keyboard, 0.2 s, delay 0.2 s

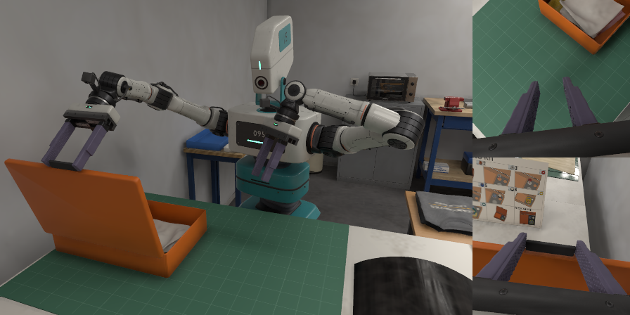R -409 281 752, -28 58 -76, -94 0 34, 81. L 68 397 935, -40 89 -23, -51 0 86, 40. Base. Camera 629, 0 34 94, 100 1 0

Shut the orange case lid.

R> x4
